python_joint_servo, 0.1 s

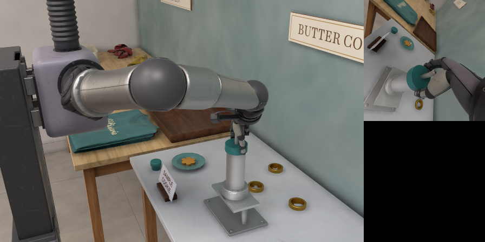R joints 146 67 21 112 136 44 122, 434 -201 1020, -1 0 -100, 35 94 0, 49, tips 3 10 103, 20 72 105, 5 71 105, -9 36 47. Torso joints 837. Base. Camera -7 -982 1488, 31 86 -40, 93 -36 -3
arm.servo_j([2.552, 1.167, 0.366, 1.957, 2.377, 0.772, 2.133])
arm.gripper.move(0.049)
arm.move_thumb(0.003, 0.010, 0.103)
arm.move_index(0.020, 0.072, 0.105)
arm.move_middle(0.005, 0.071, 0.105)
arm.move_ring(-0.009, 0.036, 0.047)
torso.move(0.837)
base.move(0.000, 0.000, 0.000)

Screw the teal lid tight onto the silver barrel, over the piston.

arm.servo_j([2.582, 1.174, 0.341, 1.979, 2.351, 0.757, 2.164])
arm.gripper.move(0.036)
arm.move_thumb(0.001, 0.010, 0.102)
arm.move_index(0.022, 0.072, 0.105)
arm.move_middle(0.006, 0.073, 0.105)
arm.move_ring(-0.009, 0.037, 0.047)
